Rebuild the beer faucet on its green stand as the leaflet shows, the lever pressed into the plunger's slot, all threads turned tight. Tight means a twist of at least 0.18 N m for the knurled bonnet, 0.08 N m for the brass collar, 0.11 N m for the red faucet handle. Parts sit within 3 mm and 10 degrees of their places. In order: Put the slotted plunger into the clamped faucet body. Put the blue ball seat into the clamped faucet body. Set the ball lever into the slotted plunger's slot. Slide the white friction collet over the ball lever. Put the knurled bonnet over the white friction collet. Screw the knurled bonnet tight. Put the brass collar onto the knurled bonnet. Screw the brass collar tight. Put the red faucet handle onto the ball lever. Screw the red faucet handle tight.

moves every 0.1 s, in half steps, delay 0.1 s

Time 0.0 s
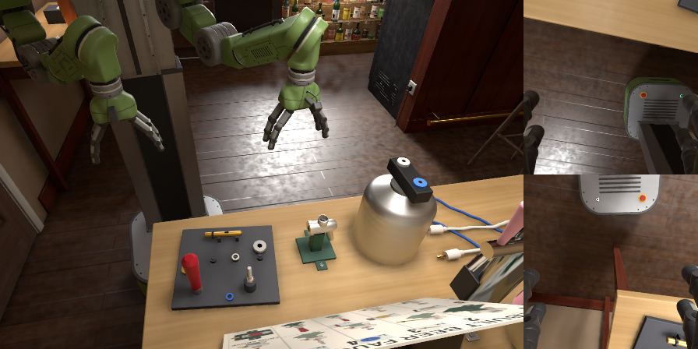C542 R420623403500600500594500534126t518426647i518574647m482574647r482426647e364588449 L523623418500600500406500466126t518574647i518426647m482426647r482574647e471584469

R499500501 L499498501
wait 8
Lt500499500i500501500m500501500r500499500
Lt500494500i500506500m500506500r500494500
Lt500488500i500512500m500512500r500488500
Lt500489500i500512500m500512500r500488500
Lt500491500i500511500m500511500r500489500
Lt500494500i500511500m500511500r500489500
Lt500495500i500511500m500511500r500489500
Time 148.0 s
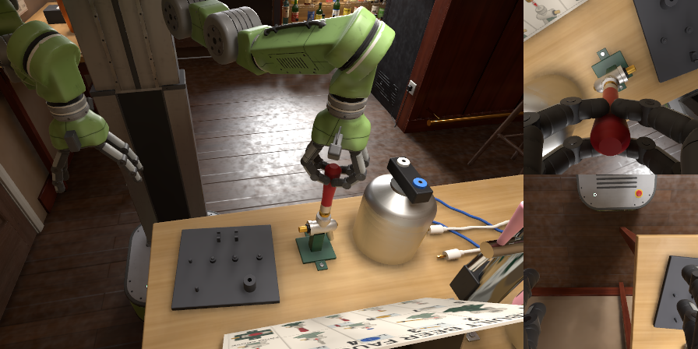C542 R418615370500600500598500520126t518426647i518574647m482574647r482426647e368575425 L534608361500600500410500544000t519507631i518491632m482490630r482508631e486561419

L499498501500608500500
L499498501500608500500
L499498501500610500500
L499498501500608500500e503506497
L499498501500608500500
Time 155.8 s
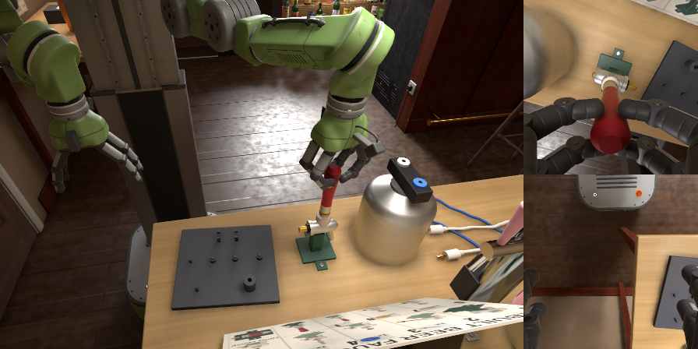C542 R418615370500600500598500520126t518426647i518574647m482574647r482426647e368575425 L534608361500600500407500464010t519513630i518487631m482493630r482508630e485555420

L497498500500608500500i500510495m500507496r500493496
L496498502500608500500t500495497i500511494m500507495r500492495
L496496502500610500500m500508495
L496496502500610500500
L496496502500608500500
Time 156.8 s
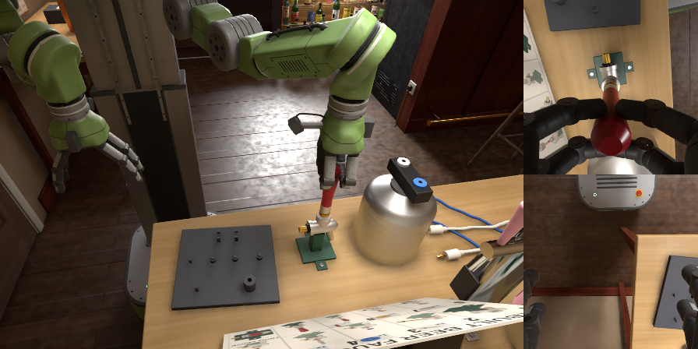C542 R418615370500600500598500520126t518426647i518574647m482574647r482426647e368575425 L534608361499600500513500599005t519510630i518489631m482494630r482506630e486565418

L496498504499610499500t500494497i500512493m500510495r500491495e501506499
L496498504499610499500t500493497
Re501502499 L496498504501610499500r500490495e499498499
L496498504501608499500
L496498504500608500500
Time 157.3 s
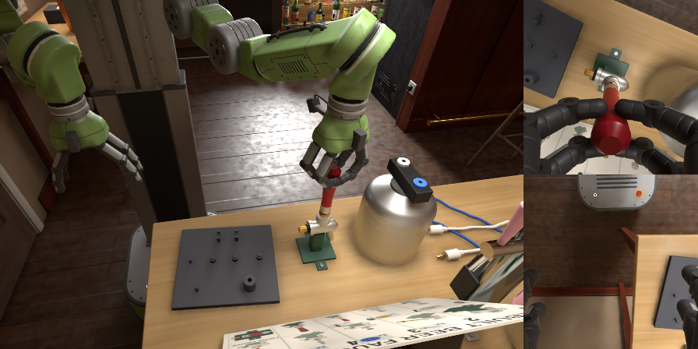C542 R418615370500600500598500520126t518426647i518574647m482574647r482426647e368575425 L534608360500600501592500539005t519510630i518489631m482495630r482507630e487566418

L496498504499610499500
L496498504499610499500
L496498504500608500500
L497498503500608500500
L497498503500610500500
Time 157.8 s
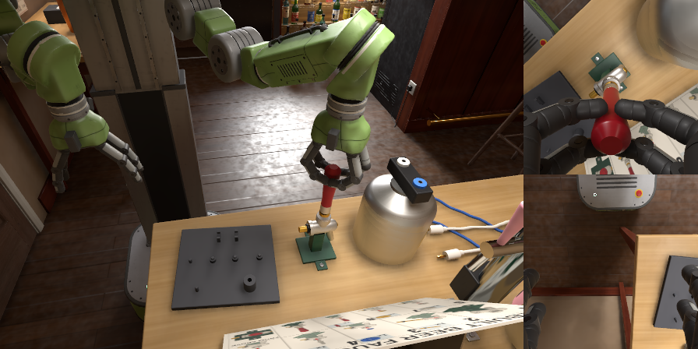C542 R418615370500600500598500520126t518426647i518574647m482574647r482426647e368575425 L534608361500600500581500441005t519510630i518490631m482495630r482507631e487570417

L497498503499606501500i500513492m500510494
L497498503499586501500
L497498503500562500500
L497498503500532500500
L497498503500510500500t500494497i500512493m500508495r500491496
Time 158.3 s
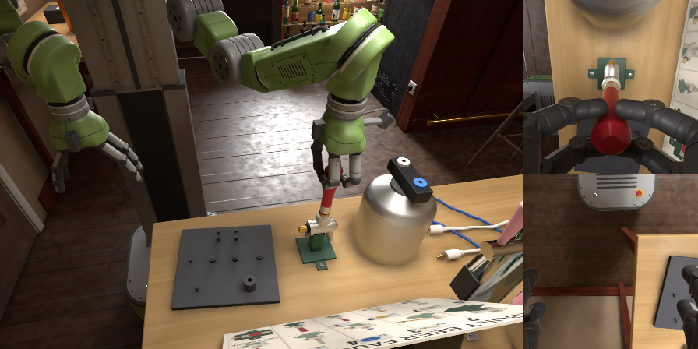C542 R418615370500600500598500520126t518426647i518574647m482574647r482426647e368575425 L534608361500600501515501401005t519510630i518490631m482495630r482507631e488573416

Lt500495498i500510494m500507496r500493497
hold
Lt500496498i500508495m500505497r500494497
Lt500499499i500503498m500502499r500498499
Lt500501500i500499500m500499500r500501500
Lt500502500m500499500e500494500
L497498503499496501500t500502500i500498500m500498500r500502500
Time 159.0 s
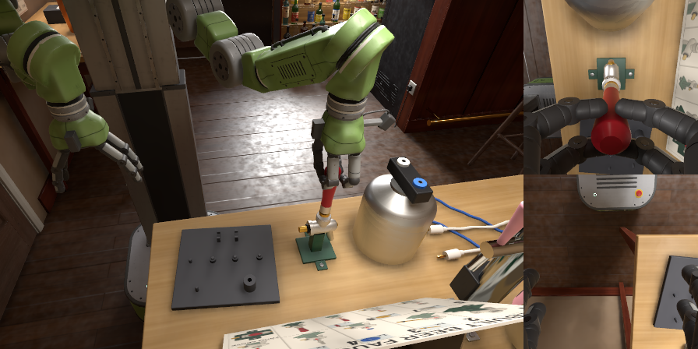C542 R418615370500600500598500520126t518426647i518574647m482574647r482426647e368575425 L534608361500600501514500401006t519511631i518489631m482494631r482508631e488573416

L497498503499476501500t500502500i500497500m500497500r500502500
L499498501500452500500t500506500i500494500m500492500r500508500
L499498501500424500500t500510499i500490499m500485499r500514499
L499500501500404500500t500510499i500493499m500486499r500514499
L499498501500394500500t500503500i500497500m500493500r500507500
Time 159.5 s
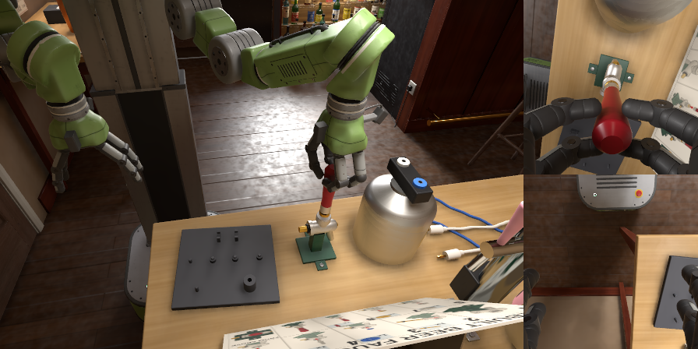C542 R418615370500600500598500520126t518426647i518574647m482574647r482426647e368575425 L534608361499600500547500412019t519518631i518483631m482487630r482515631e488571417

L499496501501392499500t500498500r500501500
L497498503501392499500i500501500m500502500r500498500
L497498503499392499500m500502500r500498500
L499498501499390499500m500501500
L499498501500392500500
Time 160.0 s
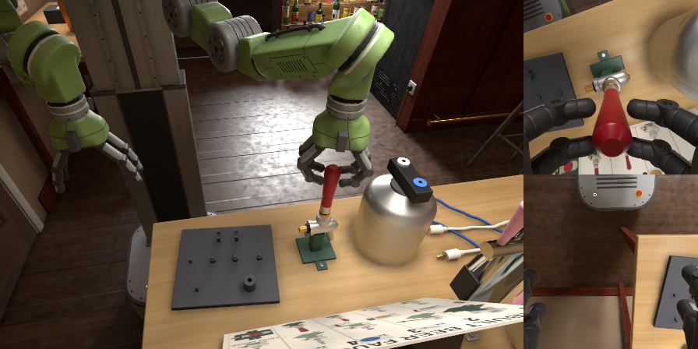C542 R418615370500600500598500520126t518426647i518574647m482574647r482426647e368575425 L534608361500600500600500495024t519520630i518480631m482480630r482520630e486565419

L499498501500392500500
L499498501500392500500
L496498502500392500500e500494500
L497498503500392500500
L499498501500392500500e501498499
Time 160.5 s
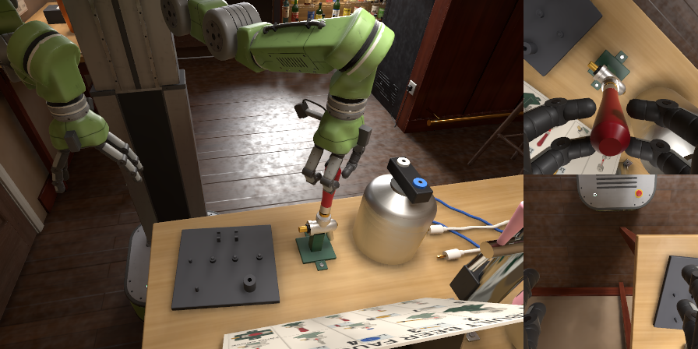C542 R418615370500600500598500520126t518426647i518574647m482574647r482426647e368575425 L534608361500600500556500583024t519520630i518480631m482481630r482520630e486560419

L499498501500390500500e501502499
L497500503500390500500e501504499
L497498503500392500500e500500500
L499498501500392500500e500500500
L499498501500390500500e501502499
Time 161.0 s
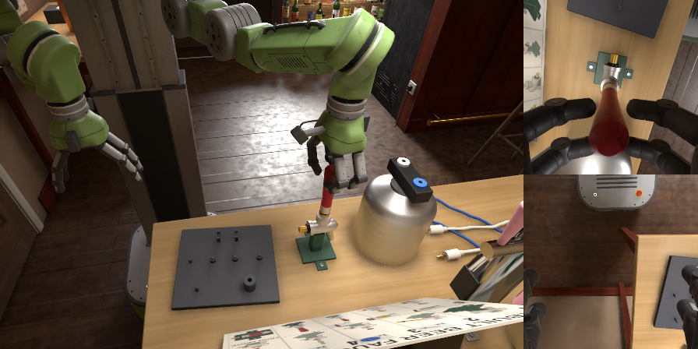C542 R418615370500600500598500520126t518426647i518574647m482574647r482426647e368575425 L534608361500600500457499590024t519520630i518480631m482481630r482520630e486560419

L497498503500390500500e500502500
L497498500499390499500e500500500
L497498500499392499500e500500500
L497498503500392500500e500498500
L497498503500390500500e501500499
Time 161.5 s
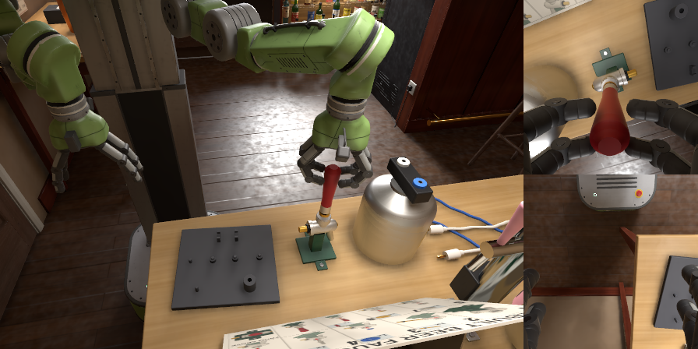C542 R418615370500600500598500520126t518426647i518574647m482574647r482426647e368575425 L534608361500600500400500509024t519520630i518480631m482481630r482520630e486560419

L499498501500394500500e501498499
L499498501500414500500e501500499
L499498501500440500500
L497500503500466500500
hold
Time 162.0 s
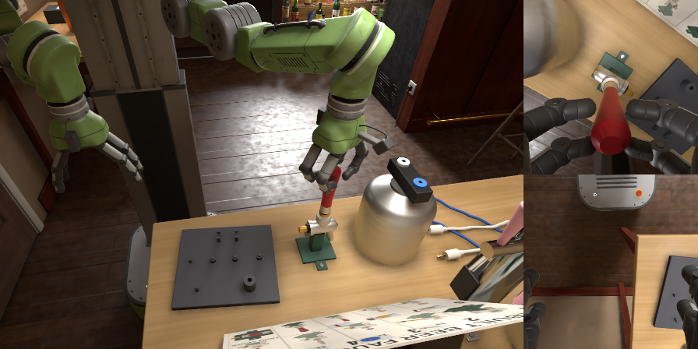C542 R418615370500600500598500520126t518426647i518574647m482574647r482426647e368575425 L534608361499600500428500431024t519520630i518480631m482481630r482520630e486559419

hold
hold
Lt500496500i500505500m500504500r500496500
hold
Lt500496500i500505500m500505500r500496500
Lt500497500i500505500m500505500r500495500
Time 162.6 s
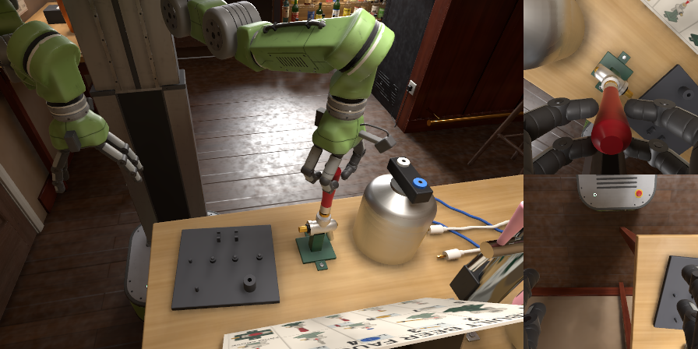C542 R418615370500600500598500520126t518426647i518574647m482574647r482426647e368575425 L534608361500600500432500427018t519517630i518483631m482483630r482517630e485559419

L499498501500502500500t500497500i500505500m500505500
Lt500497500i500505500m500505500r500496500
Lt500497500i500505499m500505500r500495500
L496498502500504500500t500496500i500500499m500505500
L496498502500522500500t500501500m500502500r500501500
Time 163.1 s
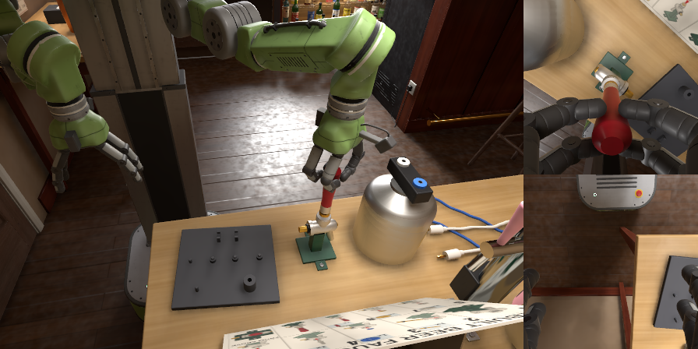C542 R418615370500600500598500520126t518426647i518574647m482574647r482426647e368575425 L534608361499600500431500428008t519513631i518489631m482490630r482512630e486559419

L496498502500546500500t500499498i500505497m500503498r500497498
L497498500499574499500t500497497i500511495m500506496r500494496
L497498500499598499500t500494496i500513494m500509494r500490494
L496498502500608500500i500511494r500492496
L496496502500610500500t499494497i500511494m500508495r500492496
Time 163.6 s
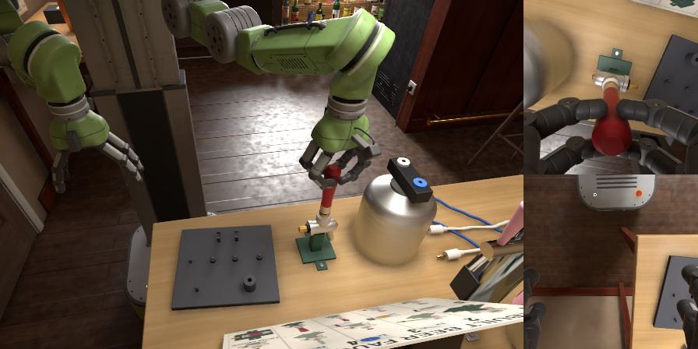C542 R418615370500600500598500520126t518426647i518574647m482574647r482426647e368575425 L534608361500600500404500473005t519511629i518490630m482493629r482509629e486561419

L495496503500610500500t499495498m500508496
L495496503500610500500i500512494
L495496503500608500500
L495496503500608500500t500494497m500509495r500492496
L495496503500610500500e500504500
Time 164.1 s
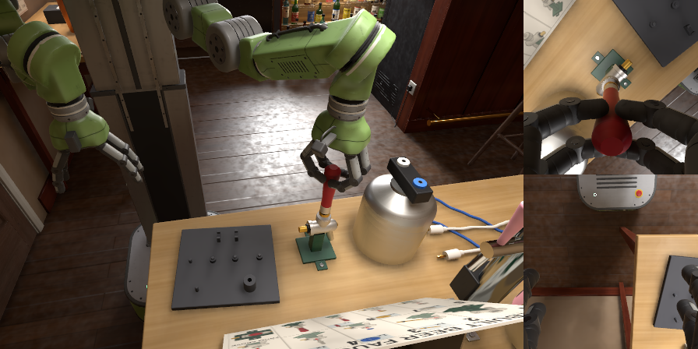C542 R418615370500600500598500520126t518426647i518574647m482574647r482426647e368575425 L534608361499600500428500569004t518511630i518490630m482493630r482508629e486566418

L496498504500610500500
L496498504500610500500e501502499
L496498504500608497500t500494497i500513493m500510495r500491495e500498500
L496498504500608497500
Re501502499 L496498504500610500500e500500500
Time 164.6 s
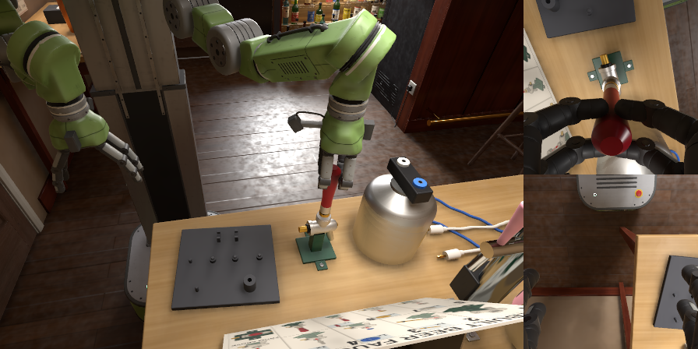C542 R418615370500600500598500520126t518426647i518574647m482574647r482426647e368575425 L534608360500600500523500597004t519510630i518490631m482493630r482508629e487566418

L496498504500610500500e501496499
L496498504500610500500e501500499
L498498506501608499500e501504499
L498498506500610497500e501504499
L499498504499610499500e500502500
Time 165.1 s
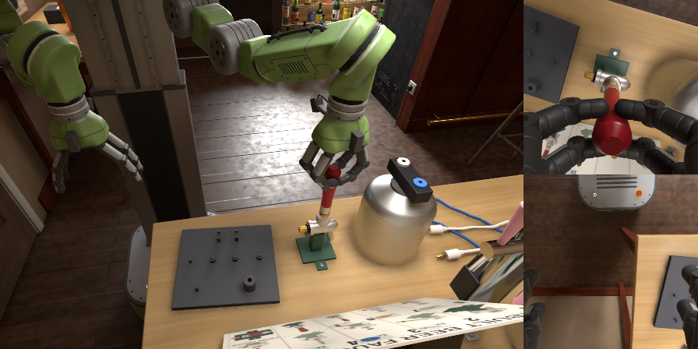C542 R418615370500600500598500520126t518426647i518574647m482574647r482426647e368575425 L534609360499600500595501530004t519510630i518491631m482493630r482508630e487567418

L499498504500608500500e501502499
L499498504500608500500e501502499
L499498504500610500500e500500500
L497498503499610499500e500500500
L499498501497604500500
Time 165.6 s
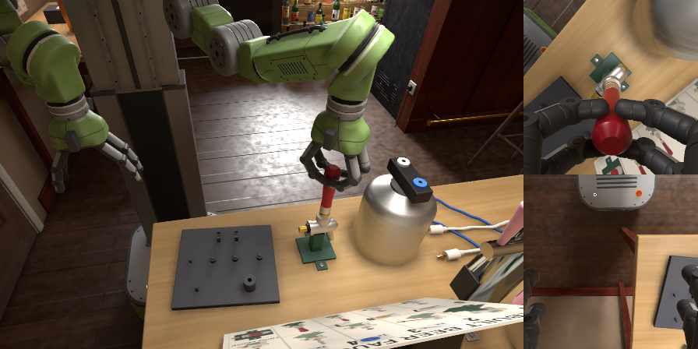C542 R418615370500600500598500520126t518426647i518574647m482574647r482426647e368575425 L534609361500600501574501433003t519510630i518491631m482494630r482508630e487567418

L499498501499586501500
L499498501500562500500
L499498501500534500500
Lt500495497i500510495m500507496r500493496
hold
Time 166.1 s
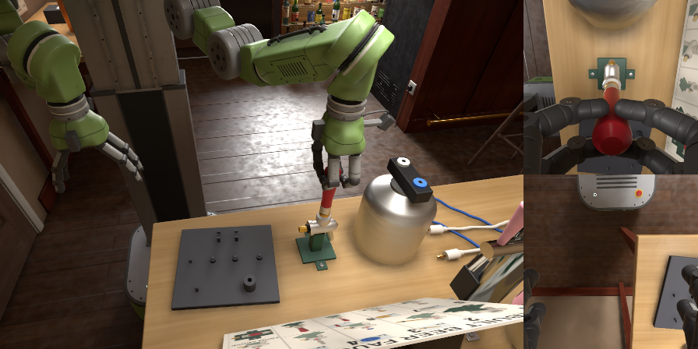C542 R418615370500600500598500520126t518426647i518574647m482574647r482426647e368575425 L534609361500600501514501401003t519510630i518491631m482494630r482508630e487569417

Lt500495498r500493497
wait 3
L497498500
hold
hold
Lt500497498i500507496m500504497r500495497
Lt500505499i500498498m500495499r500504499
Lt500513500i500487499m500484500r500515500
L499498501499496499500t500516502i500483500m500481501r500518501
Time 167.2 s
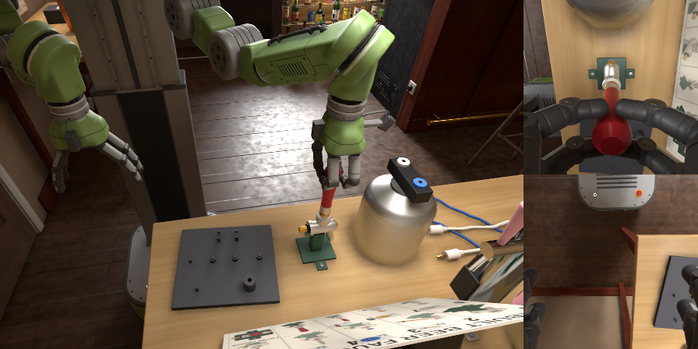C542 R418615370500600500598500520126t518426647i518574647m482574647r482426647e368575425 L534609361500600501514501401007t519512630i518489631m482491630r482510630e487569417

L499498501499476499500t499513502i500483500m500483501r500517501
L497498503500452500500t499506501i500492500m500492500r500508500
L497498503500426500500r500502500
L499498501500404500500t500499499
L499498501500392500500
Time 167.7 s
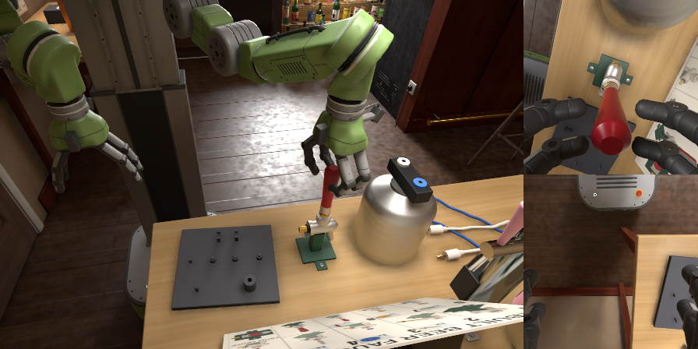C542 R418615370500600500598500520126t518426647i518574647m482574647r482426647e368575425 L534609361500600500555500416038t518527632i518473630m482474630r482527631e487567418

L499498501500390500500
L499498501500392500500
L497498503500392500500
L497498503500392500500
L499498501500390500500e500490500
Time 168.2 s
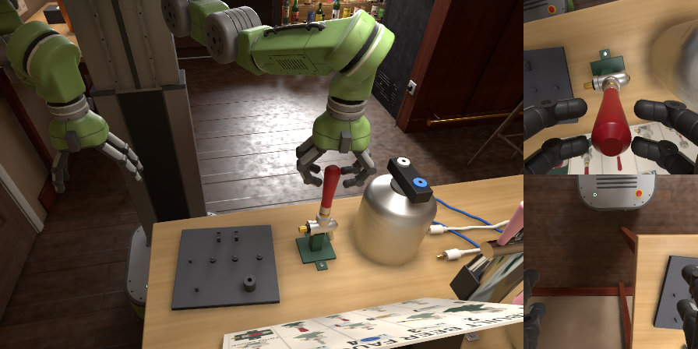C542 R418615370500600500598500520126t518426647i518574647m482574647r482426647e368575425 L534609361500600500600500505037t518526631i518473630m482474630r482526631e486561419

L499498501500392500500e501500499
L500498500500392500500
L501498499500390500500e501496499
L503498500500390500500e504500496
L504498504500392500500e504500498
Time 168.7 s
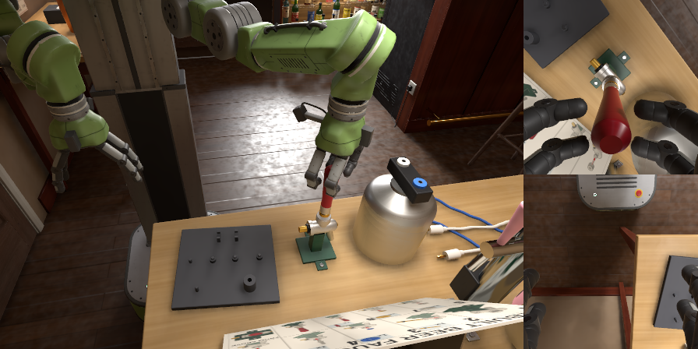C542 R418615370500600500598500520126t518426647i518574647m482574647r482426647e368575425 L534609360500600500546500589037t518526631i518473630m482474630r482526631e486559419

L505496507500392500500e503500500
L503498508500392500500e501502501
L502498510500390500500e500502503
Re500498500 L498498511500390500500e499508504
L497498513500392500500
